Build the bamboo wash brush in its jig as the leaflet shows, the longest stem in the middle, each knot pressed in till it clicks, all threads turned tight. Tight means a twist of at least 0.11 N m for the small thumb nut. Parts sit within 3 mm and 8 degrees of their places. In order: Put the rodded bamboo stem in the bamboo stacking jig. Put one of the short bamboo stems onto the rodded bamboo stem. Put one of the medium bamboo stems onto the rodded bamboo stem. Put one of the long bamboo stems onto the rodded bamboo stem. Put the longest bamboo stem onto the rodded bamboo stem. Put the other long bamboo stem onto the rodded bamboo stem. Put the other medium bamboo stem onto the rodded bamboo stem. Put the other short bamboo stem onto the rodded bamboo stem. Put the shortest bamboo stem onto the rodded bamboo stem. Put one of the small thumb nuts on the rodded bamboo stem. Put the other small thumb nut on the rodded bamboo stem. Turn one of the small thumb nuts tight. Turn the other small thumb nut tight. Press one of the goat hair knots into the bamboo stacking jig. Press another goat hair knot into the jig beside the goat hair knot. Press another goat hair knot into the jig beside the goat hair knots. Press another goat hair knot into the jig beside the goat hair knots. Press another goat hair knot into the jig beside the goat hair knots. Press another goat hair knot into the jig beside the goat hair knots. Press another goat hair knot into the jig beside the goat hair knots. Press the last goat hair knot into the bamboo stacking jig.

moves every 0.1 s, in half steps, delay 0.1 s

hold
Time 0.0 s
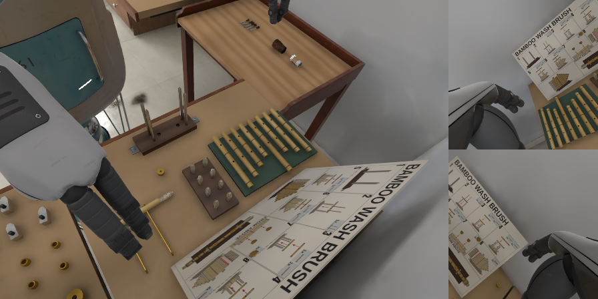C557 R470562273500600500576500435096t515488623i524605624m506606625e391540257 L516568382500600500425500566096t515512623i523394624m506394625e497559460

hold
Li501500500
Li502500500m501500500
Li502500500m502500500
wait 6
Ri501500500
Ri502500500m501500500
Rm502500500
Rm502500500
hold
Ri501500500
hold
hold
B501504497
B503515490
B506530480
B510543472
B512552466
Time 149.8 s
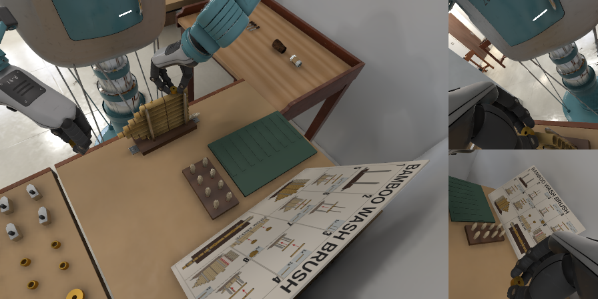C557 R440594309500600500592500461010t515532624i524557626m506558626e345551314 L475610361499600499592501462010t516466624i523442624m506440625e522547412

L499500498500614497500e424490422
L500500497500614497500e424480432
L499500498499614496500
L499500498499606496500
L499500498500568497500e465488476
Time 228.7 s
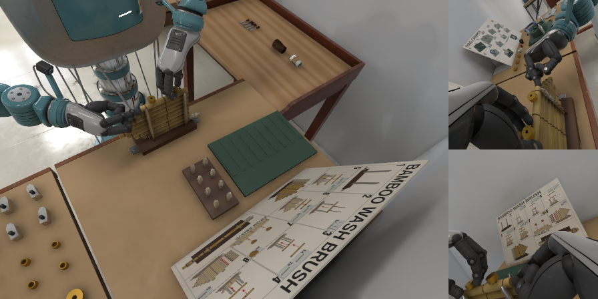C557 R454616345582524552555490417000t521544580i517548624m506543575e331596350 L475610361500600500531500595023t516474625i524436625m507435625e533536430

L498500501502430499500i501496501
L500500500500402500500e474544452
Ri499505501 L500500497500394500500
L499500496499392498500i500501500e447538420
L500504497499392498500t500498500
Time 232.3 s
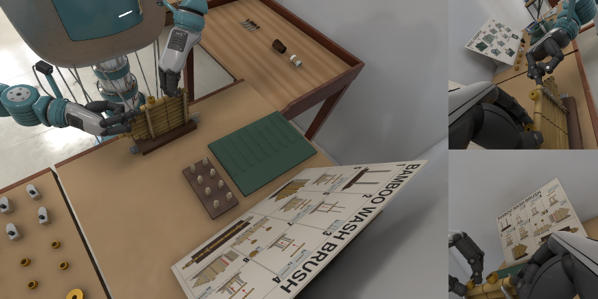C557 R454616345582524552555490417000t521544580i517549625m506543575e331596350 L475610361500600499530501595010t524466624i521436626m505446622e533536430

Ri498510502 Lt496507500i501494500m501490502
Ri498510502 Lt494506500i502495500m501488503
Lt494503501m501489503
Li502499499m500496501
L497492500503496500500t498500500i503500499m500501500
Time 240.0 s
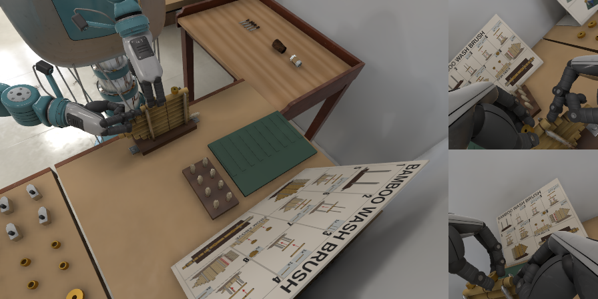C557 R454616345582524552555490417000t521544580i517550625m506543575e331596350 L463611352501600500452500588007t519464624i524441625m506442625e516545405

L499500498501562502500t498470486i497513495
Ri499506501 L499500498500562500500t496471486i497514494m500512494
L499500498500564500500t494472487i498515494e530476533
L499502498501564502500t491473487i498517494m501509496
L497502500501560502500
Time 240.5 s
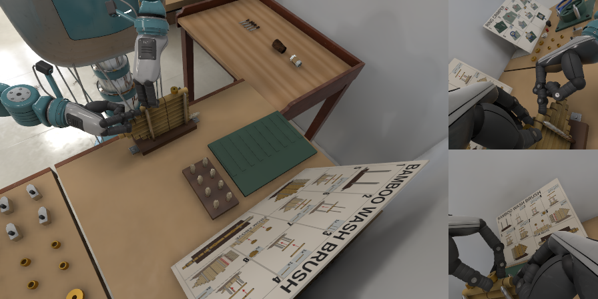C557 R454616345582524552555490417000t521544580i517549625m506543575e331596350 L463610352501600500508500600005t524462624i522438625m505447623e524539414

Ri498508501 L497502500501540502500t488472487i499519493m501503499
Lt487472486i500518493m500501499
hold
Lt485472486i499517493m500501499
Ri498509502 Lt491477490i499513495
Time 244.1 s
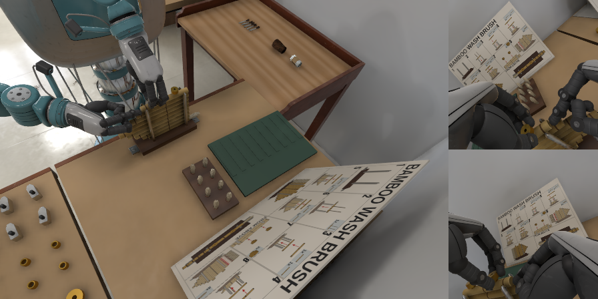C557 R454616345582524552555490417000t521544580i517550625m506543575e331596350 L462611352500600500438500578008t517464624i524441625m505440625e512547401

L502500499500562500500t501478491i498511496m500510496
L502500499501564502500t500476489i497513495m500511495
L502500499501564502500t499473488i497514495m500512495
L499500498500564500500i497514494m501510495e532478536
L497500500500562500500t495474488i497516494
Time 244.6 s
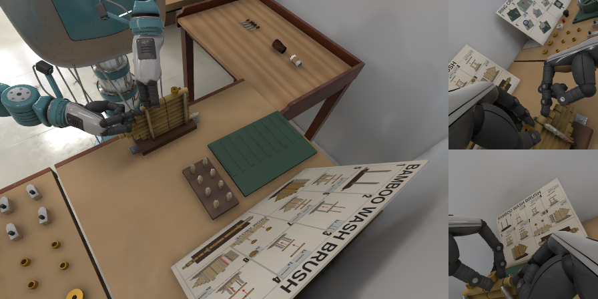C557 R454616345582524552555490417000t521544580i517549625m506543575e331596350 L463611352501600500491500600005t523463623i523440625m505445623e522541411

L497502500501564502500t492474487i498517493m500506496
L498502501501560502500
L497502502501538502500t487475488i499516494m500503499
L497504502503516500500t484475488
Ri498509502
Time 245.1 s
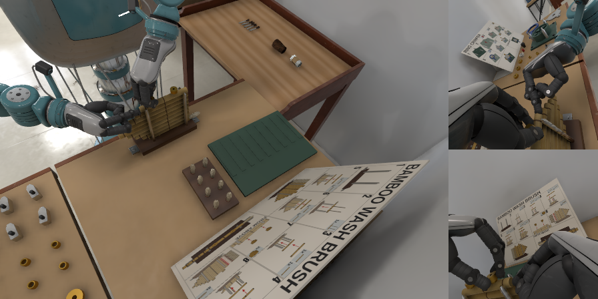C557 R454616345582524552555490417000t521544580i517549625m506543575e331596350 L463610351500600498530502596005t526462623i522438626m506447623e526537416

Lt485474487m500502499
Lt491480491i499514495m500501499
Lt496493498i500505499m500501500
Lt501500500i500499500m500500499
Lt500501500m500499500
Ri498509502 Lt500501500i500497500m500498500
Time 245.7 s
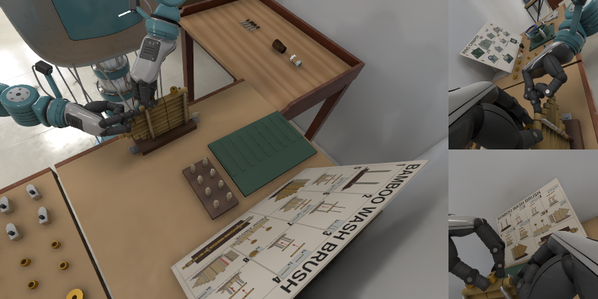C557 R453616345582524552555490417000t521544580i517549625m506543575e331596350 L463610351500600499530501595008t526464624i522437626m505446623e526537416

Lt499502499i500497500m500497500
Lt497506500i501493500m500492501
Lt493507501i502494500m501490502
L498502501t492505501m501490502
Lt493502500i502498499m501495501
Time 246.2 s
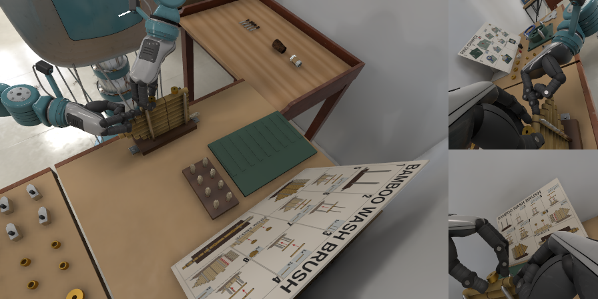C557 R454616345582524552555490417000t521544580i517550625m506543575e331596350 L463610352500600499531501595022t521471624i522431626m506437624e525537416

L500500500t496501500i502499499m500499500
L504484502i502500500m500501500e498478501
L516468505i502502500e505464514
L548470514t499500500i500503500
R499504498 L577482522i499504500
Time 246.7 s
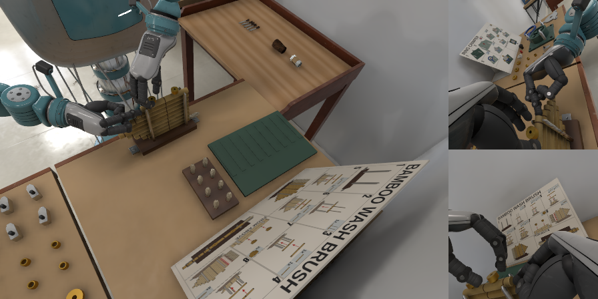C557 R454616345582524552555490417000t521544580i517551625m506543575e331596351 L465606353500600500531500595025t516473624i525430625m506434625e528531420

R491496492500500500500i499506501 L592486526i499504500
R482488486i499506501 L591488524
R471480484502500499500 L578488521
R464476485i500498499e467480502 L563490518
R450476487i501496499e456474511 L538496511
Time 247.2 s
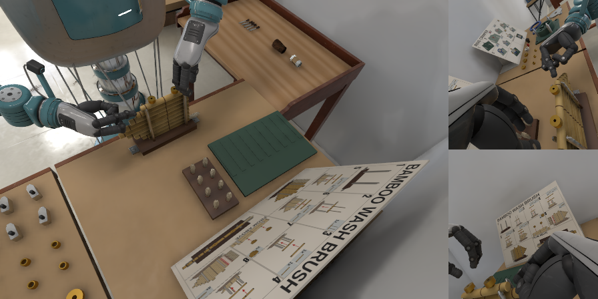C557 R449613342582523552555490417000t521544580i516552626m506543575e326593351 L487602359500600499531501595023t515473624i524434625m506434625e535527438

R440474490e447468520
R442476493e452468523 L502500499
R452482496e463474520
R473490498e480486513
Re494496505
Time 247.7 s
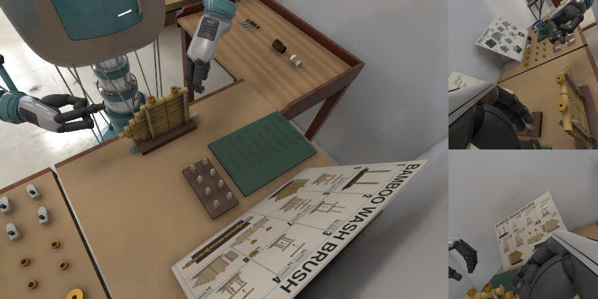C557 R435607340582523552555490417000t521544580i517548625m506543575e315585355 L490602360500600500531500595023t515473624i524434625m506434625e535526439

Ri500499500
hold
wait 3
R500500497
hold
hold
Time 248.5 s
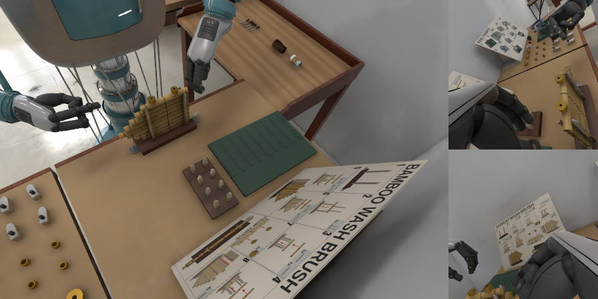C557 R435607340582523552555490417000t521544580i517547624m506543575e315586355 L491602360500600500531500595023t515473624i524434625m506434625e535526439

hold
Lt500501500i500498501
Lt500509502i499488503m499507496
Lt500523502i496474502m499518478
Lt500532500i493467498m499520462
Lt500530497i493474496m499513462
hold
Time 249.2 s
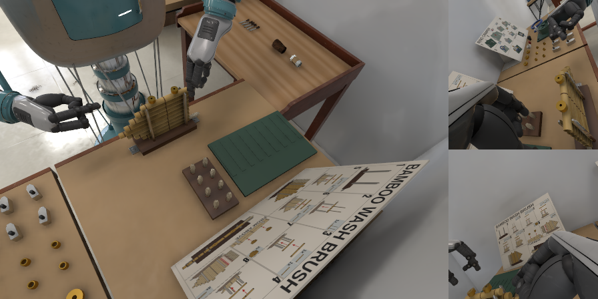C557 R435607340582523552555490417000t521544580i517547624m506543575e315586355 L491602360500600500531500595055t515500626i520403627m504455594e535526439

Li497495498m501501488
Lm501500494
hold
B505500500
B517500500
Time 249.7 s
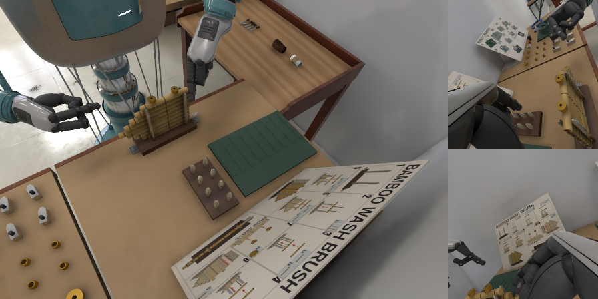C557 R435607340582523552555490417000t521544580i517547624m506543575e316586355 L491602360500600500531500595070t515512623i515397625m506457575e535526439

B530500500
B535500500
R503502498 B528500500
B513500500
L495496506500500500500
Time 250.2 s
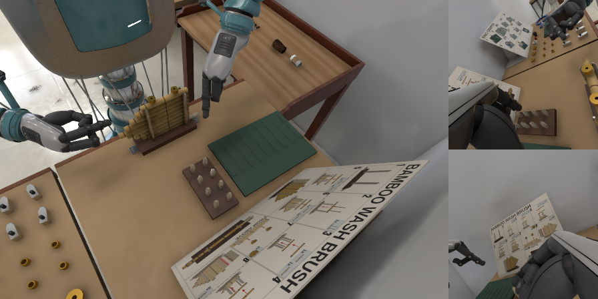C557 R445608327582523552555490417000t521544580i517547624m506543575e324586344 L500603348500600500531500595070t515512623i515398625m506457575e544526428

hold
hold
hold
hold
hold
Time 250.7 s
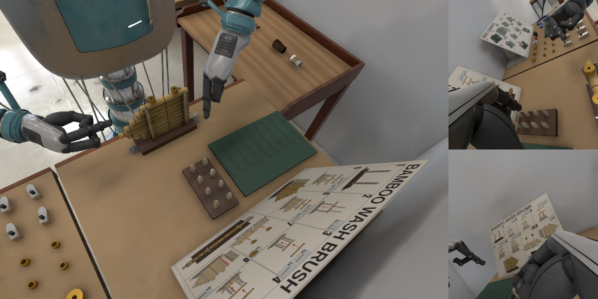C557 R444607328582523552555490417000t521544580i517547624m506543575e324586344 L499602349500600500531500595070t515512623i515398625m506457575e543526428

hold
hold
R509506518 L511512494501484494500t500495501i500506500
R516514535 L522528486502464489500t500489502i500511501
R521518544 L523550470501442484500t500487501i500512500
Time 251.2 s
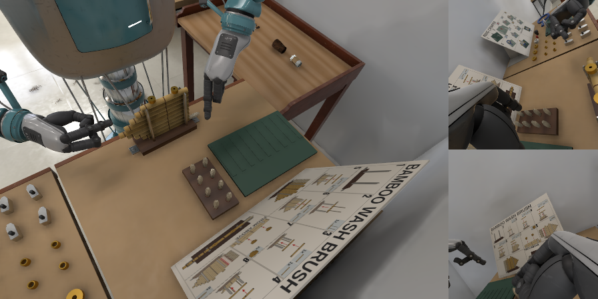C557 R445608331582523552555490417000t521544580i517547624m506543575e325587345 L501604348503600501523498597065t515509624i515402626m506457575e543529426

R522518546498500501500 L516566451500428480500t500487500i500511500
R522518543 L486578431500428480500t500490500i500511500e443568378
R520518537 L460578423498438481500t500489500i500512500e416570365
R520518527 L451566432498454484500t500489500i500511500e414562389
R520516520 L460550450499468488500t500490500i500512500e425550424
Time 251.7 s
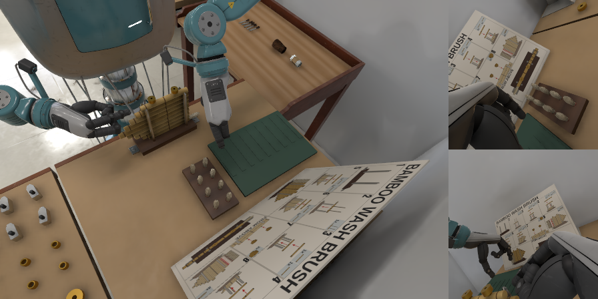C557 R451613342582524552555490417000t521544580i517547624m506543575e329593348 L499623333516598508465498594036t515490625i515421626m506457575e528546398

R518512514 L480528473498482494500t500491500i500512500e456528461
R513510510 L493510490t500491500i500506500
R506506505 Lt500490500i500505500
Lt500499499i500504499m500500499
Lt501494499i501510498m500500498
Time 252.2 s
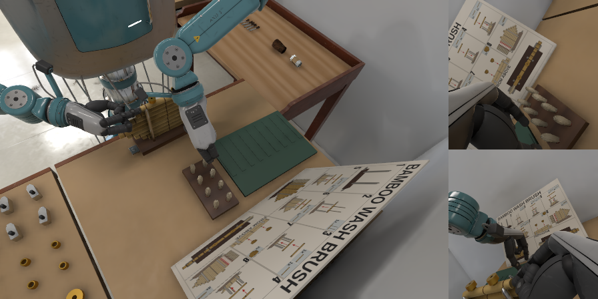C557 R454616345582524552555490417000t521544580i518547624m506543575e331595349 L495628328519598509454500589015t515476625i515434626m506457575e523549393

Lt500496500i499500500m500499500
Lt500494499i500503499m500500499
Lt499500500i499496501m500500501
Lt500500501
L500500503t500501501
hold
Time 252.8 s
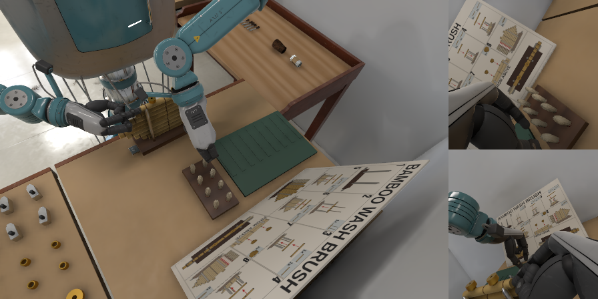C557 R454616345582524552555490417000t521544580i517547624m506543575e331595349 L495628328519598509455500589011t515472625i515436625m506457574e523549393

Ri499500500
hold
Ri499501500
L499512498
L499534498
L497548500
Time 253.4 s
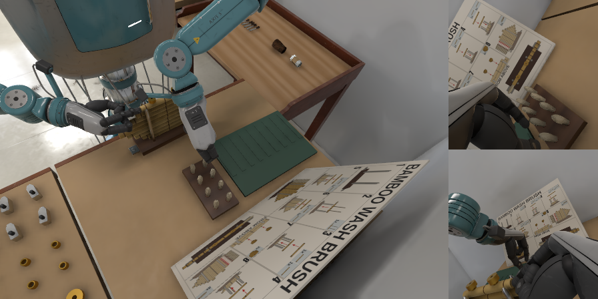C557 R454616345582524552555490417000t521544580i517546624m506543575e331595349 L495631328518598509455500589011t515472625i515435626m506457574e522552393

Ri499503501 L500548500502500499500
L500534500
L500516500
hold
Ri499502501
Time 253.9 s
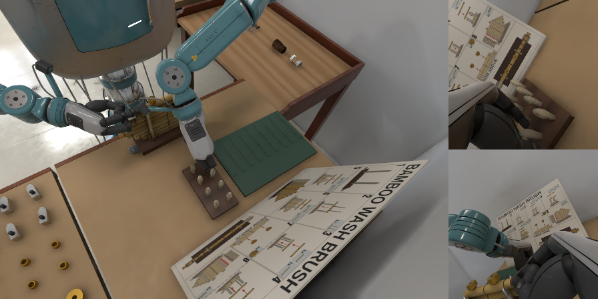C557 R454616345582524552555490417000t521544580i517548625m506543575e331595349 L495638328519598510455500589011t515472625i515435626m506457574e520557392

Lt500496500i500503500
Lt500493500i501506500
Ri500501500
Ri499502501 Lt500494500i501506500
Ri499503501 Lt500494500i501506500
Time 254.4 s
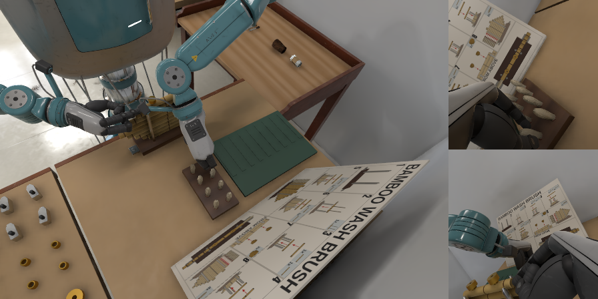C557 R454616345582524552555490417000t521544580i517548625m506543575e331595349 L495638328519598510455500589002t515466625i516440626m506457574e520557392

Ri499504501 Lt501494498i501506498m500500499
Ri499502500 Lt501488495i502512495m500500497
Ri499502500 Lt502483493i503517493
Ri499504501 Lm500500497
Ri500499500 Lt502483494m500500497
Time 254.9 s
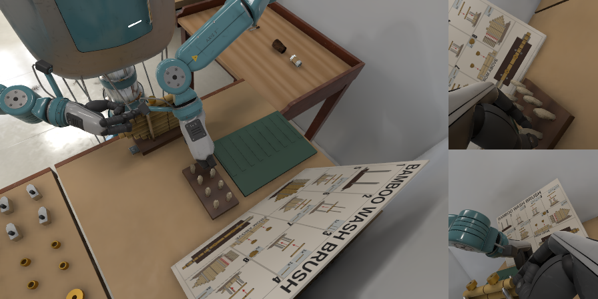C557 R454616345582524552555490417000t521544580i517550625m506543575e331595349 L495638328519598510454500589000t515464624i517442626m507457571e520557392

Ri500498500 Li501517493m500500497
Li501517493m500500497
Ri500498499
L500498500t503483494m500500497
Ri500499499 L500486500
